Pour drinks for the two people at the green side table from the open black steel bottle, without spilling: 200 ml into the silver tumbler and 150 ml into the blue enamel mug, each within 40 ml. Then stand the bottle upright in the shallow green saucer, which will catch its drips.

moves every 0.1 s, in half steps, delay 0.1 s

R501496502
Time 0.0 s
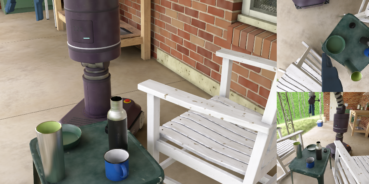C525 R400583591500600499595500467116e411476642

R500502503
R500516503e499520498
R500532503e499538498
R501544502e500548497
R501550502e499550496
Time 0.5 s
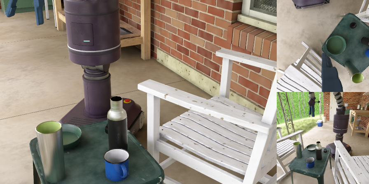C525 R400589591500600499595500467116e411480642

R500546503e499546498
R501538502e500542500
R501536502e500542500
R500528500e501538502
R500512500e501522502
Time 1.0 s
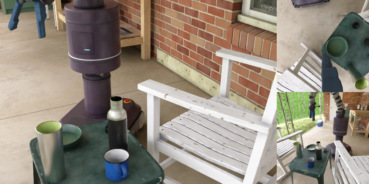C525 R400602591500600499595500467116e411493642

hold
hold
R500498503
hold
R501498502
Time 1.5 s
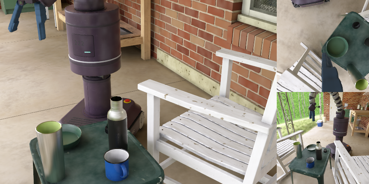C525 R400602591500600499595500467116e411495642

R514502492498496501500
R532504482497492502500
R548508471496488501500
R561512461494486502500
R571516454494484502500
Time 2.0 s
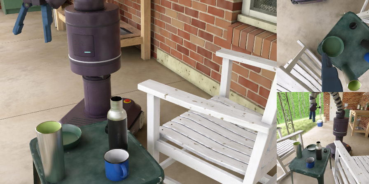C525 R408604586499600497597500474116e415497640

R582516446491480501500
R586514441490478500500
R587514443488478501500
R589518442487478499500
R589516442489480498500
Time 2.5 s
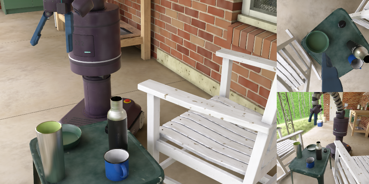C525 R431610571498600491600501493116e431504632

R589514442489480498500
R587518443489478498500
R589516439488478497500
R589516442488478497500
R587516443488478497500
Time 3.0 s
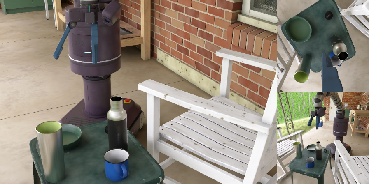C525 R455615555501599485599501513116e445516623

R588516445488478497500
R580514448489480495500
R574512452489482495500
R561510459491486494500
R546506467492490496500
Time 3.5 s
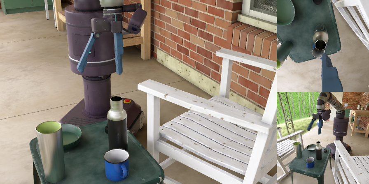C525 R477620541506598479595501531116e455534614

R526502481493494497500
hold
hold
R496494501499500498500
hold
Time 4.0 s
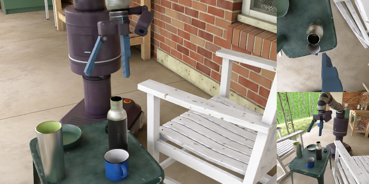C525 R482621538508597476594501534116e458542612

hold
R502496506498504497500e491486509
R496502515495510496500e482464523
R489502525490512497500e480450537
R486504532489514495500e486448546
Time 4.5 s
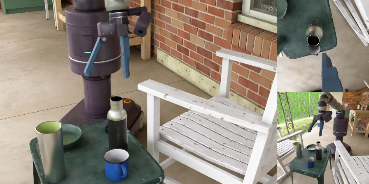C525 R481623540508596472596500529116e455535617

R484506533488514497500e497458551
R482512540485508496500e501468560
R480520548484502494500e508480570
R476524549484500494500e516492574
R480522541485496496500e525500556
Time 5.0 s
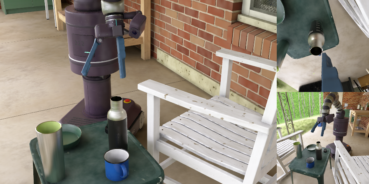C525 R477627550510591460597499523116e456527630

R486520532488490497500e522502538
R491518529490488497500e519500523
R494516529489488498500e522502521
R495520528489488498500e518508519
R496522525492486499500e510520515
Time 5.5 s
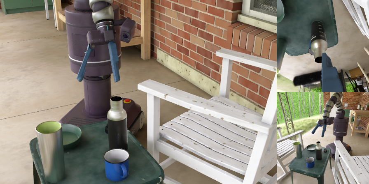C525 R472634557518584449595499532116e460528641

R500526527492486499500e509528516
R502524523490484497500e503536518
R496534522489478495500e487548512
R495542521487474492500e469556495
R493546517485472489500e450556479
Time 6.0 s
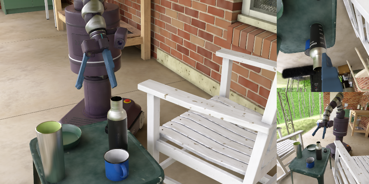C525 R469643563529578445588501547116e460537646

R492550516484472487500e434556466
R489556515484472484500e409562455
R492558513484472484500e391564447
R494552509487474485500e381562447
R493546505490478485500e379562454
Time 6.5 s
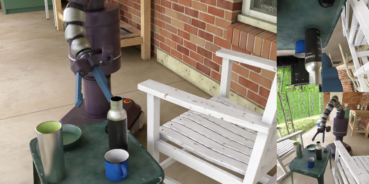C525 R466659566550565443574502567116e441554638

R492538503490484485500e392560466
R495528503492488489500
R498512501495492493500
hold
R501496502
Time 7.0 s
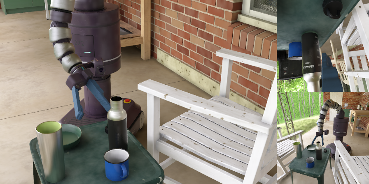C525 R464668566561557446566501575116e419568631

hold
hold
hold
R501494502
hold
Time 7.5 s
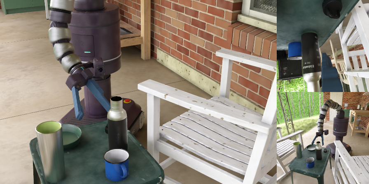C525 R464668566562557446566501575116e418568631

hold
R500496503
hold
hold
R510502490498500497500
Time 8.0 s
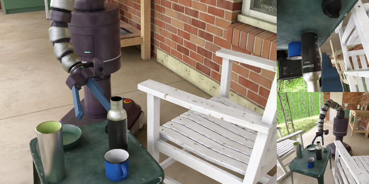C525 R464667567562557446566501575116e418567631

R520508480495500496500
R529514475494500495500
R536514467491500491500
R540518459490502490500
R541520454490502490500
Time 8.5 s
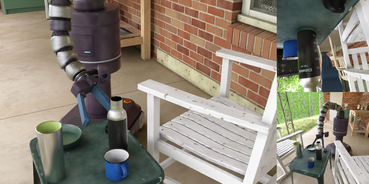C525 R471672560565551444565501576116e415576629

R541520454490502490500
R536516454491502491500
R528514460493502493500
R520510466494504495500
R510504473493504497500
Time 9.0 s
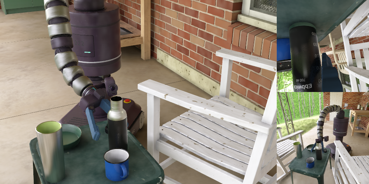C525 R481678548569543442565500576116e412595624

R506504481
hold
R499498496499502498500
R498496497499502498500
R497496500500502500460
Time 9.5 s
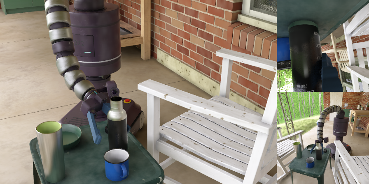C525 R483680545569541440566501576116e412600624

R497496500500500500460
R500496500500500500460
R500496500498500501460
R498496501498500501460
R500496500499500498490
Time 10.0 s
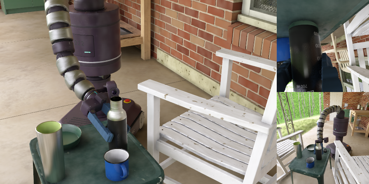C525 R482680544568541440566501575070e412600624

R500496500500500500490
R501496502500500500490
hold
hold
hold
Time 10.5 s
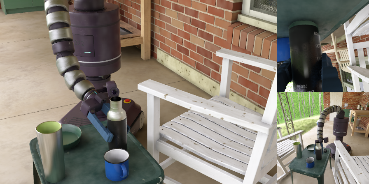C525 R482680544568541439566501575070e412600624

hold
R499480498500502497500
R497462495501504494500
R493440490504506492500
R487428485506510488500
